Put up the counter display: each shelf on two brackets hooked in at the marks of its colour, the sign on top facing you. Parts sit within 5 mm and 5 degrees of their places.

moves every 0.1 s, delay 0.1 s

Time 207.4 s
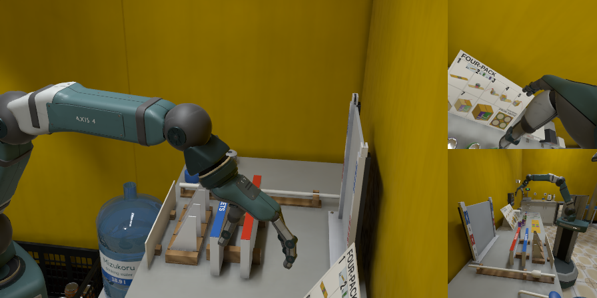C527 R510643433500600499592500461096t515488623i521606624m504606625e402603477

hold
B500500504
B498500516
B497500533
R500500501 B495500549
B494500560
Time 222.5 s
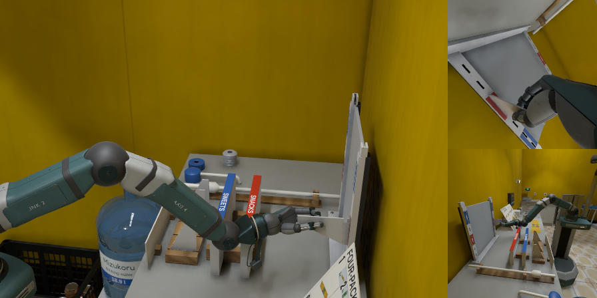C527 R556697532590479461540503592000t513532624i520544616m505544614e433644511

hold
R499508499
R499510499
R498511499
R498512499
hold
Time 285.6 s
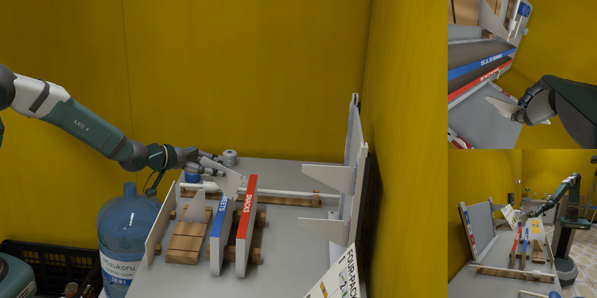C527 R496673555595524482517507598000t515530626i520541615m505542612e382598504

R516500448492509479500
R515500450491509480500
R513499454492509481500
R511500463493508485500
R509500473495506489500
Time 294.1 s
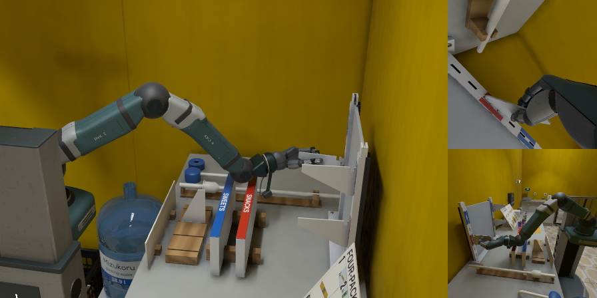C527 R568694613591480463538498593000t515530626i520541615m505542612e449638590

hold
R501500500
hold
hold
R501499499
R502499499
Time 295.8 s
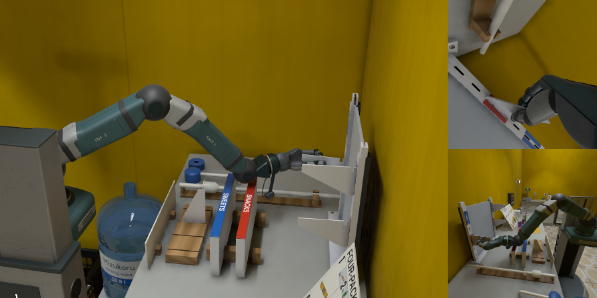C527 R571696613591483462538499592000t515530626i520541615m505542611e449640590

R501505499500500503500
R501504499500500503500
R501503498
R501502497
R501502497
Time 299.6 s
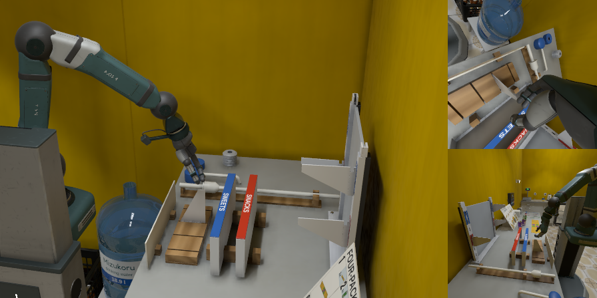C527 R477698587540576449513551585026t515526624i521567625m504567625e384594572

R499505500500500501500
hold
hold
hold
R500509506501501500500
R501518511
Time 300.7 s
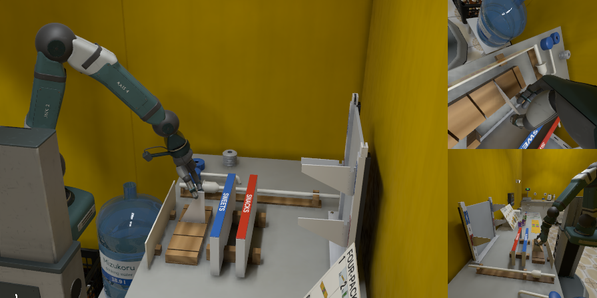C527 R476714591538577449512550586025t515526624i521567625m504566625e395595575

R499520501
R500513501
hold
R499500500
hold
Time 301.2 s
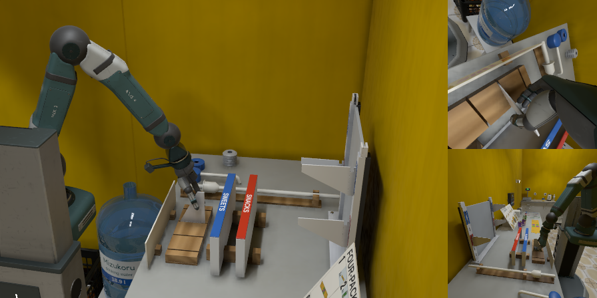C527 R477722591538577449512550586026t515526624i521567625m504568625e402598577

Rt501508501i500492501m500493500
Rt501512500i500480493m501481491
Ri500480493m501481491
Ri499482491m501482489
Rt500508499i498482490m500486488
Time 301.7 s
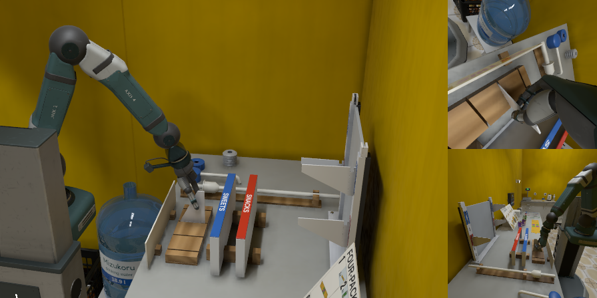C527 R476721591538577449512550586004t516534625i522555622m505551618e402597577

Rt500512498i498482490m501485487
Rt500519495i498482489m501486488
Rt499526493m500488491
Rt500533489m500489492
Ri499486492
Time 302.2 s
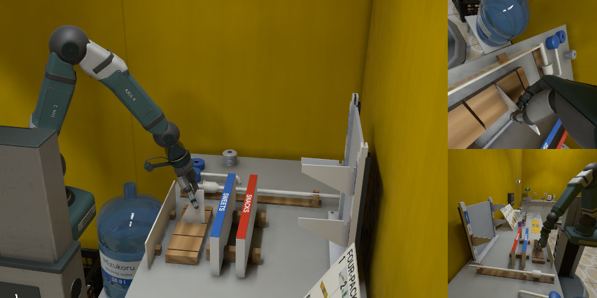C527 R476721593539577450512550586001t517531626i521550620m505545613e401597578

hold
hold
hold
R500499491501501495500
R500496492502501490500
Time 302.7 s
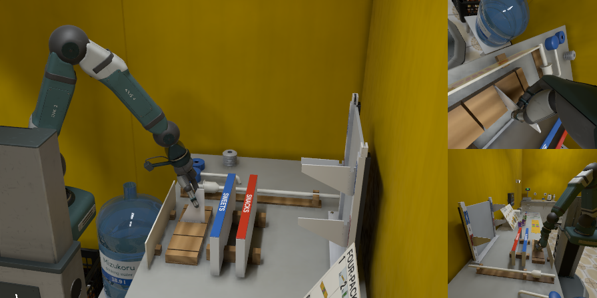C527 R476721594539577450512549586000t516534626i520549620m505546613e401597578

R500494492503500487500
R502492492503500486500
R503490492503500486500
R504488493502500486500
R504487493501500490500
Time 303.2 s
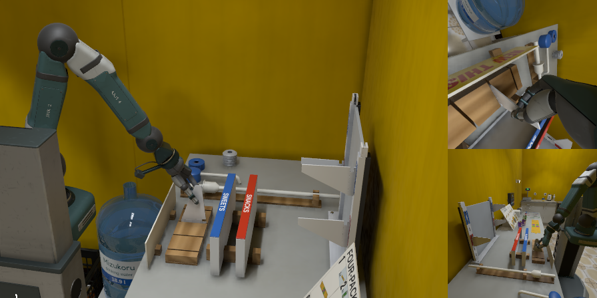C527 R476717594557569456522539590000t517535626i520547619m505546613e395596576

R505484493500500494500
R505481494499500496500
R504477495500500495500
R503473496500500495500
R502468498499499496500
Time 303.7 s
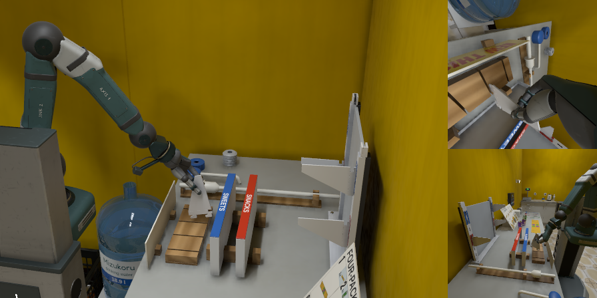C527 R478707593565563457526535590000t518535626i520547619m505545613e387594573

R502459499499498495500
R503451500500498493500
R507447501500498491500
R514449502499497489500
R527459505499497485500
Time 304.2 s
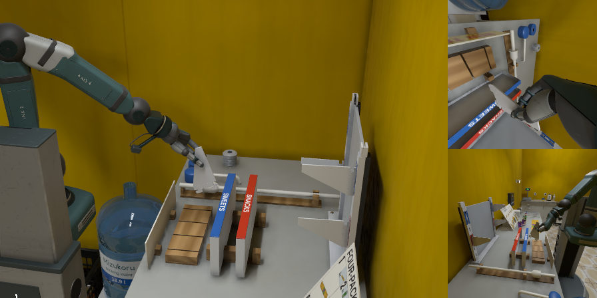C527 R481683593574554460526532591000t518535626i520547619m505545613e369594568

R538470508499497481500
R546478511498496479500
R549481512497497479500
R549482512498497478500
R549483512498498478500
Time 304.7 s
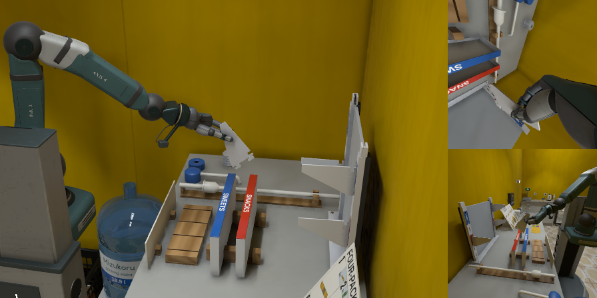C527 R503668598590525464530525592000t518535626i520547619m505545613e377593570

R550483512497498478500
R551483513497499478500
R551484513497499478500
R551485513497500478500
R552488515497500478500
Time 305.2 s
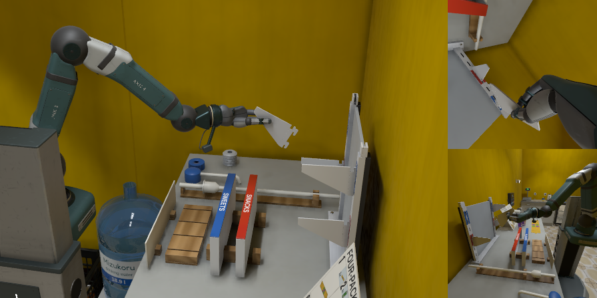C527 R530657604593487465537516592000t518535626i520547619m505545613e403598578

R552493517497501479500
R551500517497501481500
R547505516497501484500
R537507511498501490500
R527507506500501495500
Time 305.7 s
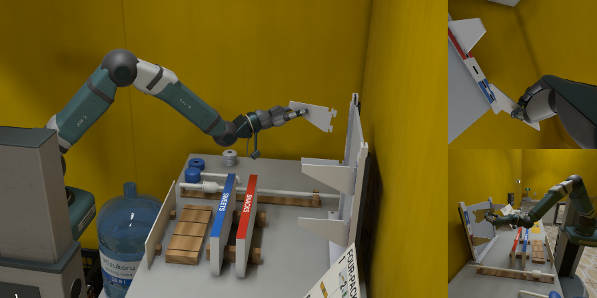C527 R556654612583456465542507590000t518535626i520547619m505545613e430614585

R514504502
R504502502500500500500
hold
R499499501
hold
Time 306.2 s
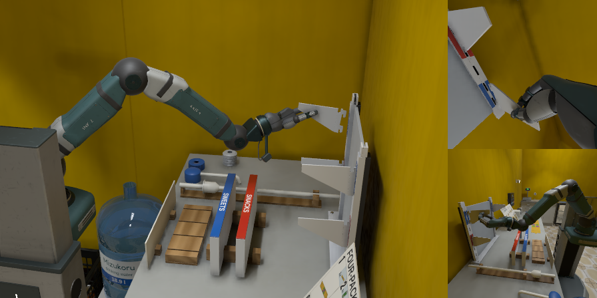C527 R561655612582455464543506590000t518535626i520547619m505545613e436621587

hold
hold
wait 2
R501502500498501498500
R501504501496501497500
R502505501495502496500
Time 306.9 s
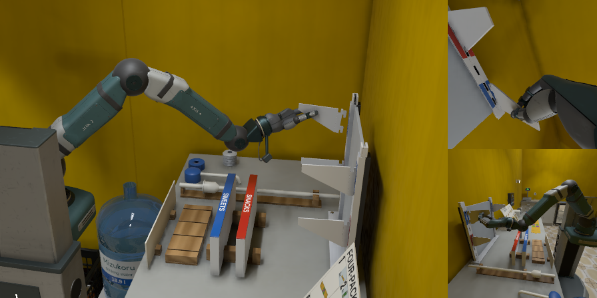C527 R561656612581453464544507590000t518535626i520547619m505545613e437621587

R502504501495502496500
R502504501495502496500
R502503501496502497500
R501503501498501498500
hold
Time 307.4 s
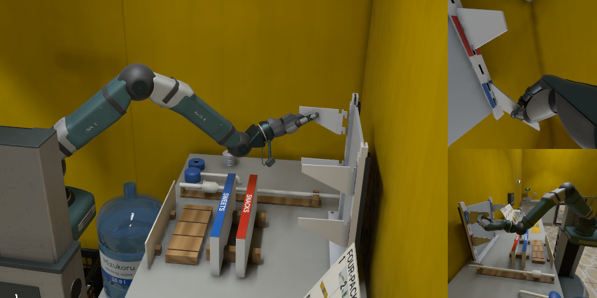C527 R562658613577445466547512587000t518535626i520547619m505545613e440625588

hold
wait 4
R500499499499500500500
R501499498499501500500
R502499499
R503500500
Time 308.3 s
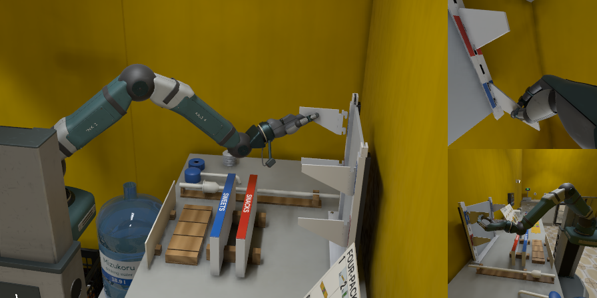C527 R562658613576445466548512587000t518535626i520547619m505545613e440625588

R503500501
hold
R502499501
R502499501
R502500500
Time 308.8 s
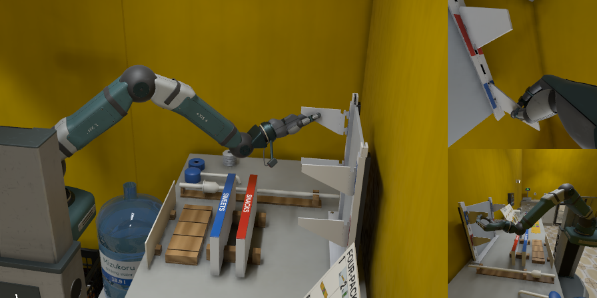C527 R564658613576445466548512587000t518535626i520547619m505545613e441626588

R501500500
hold
hold
R500499500
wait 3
R502500500
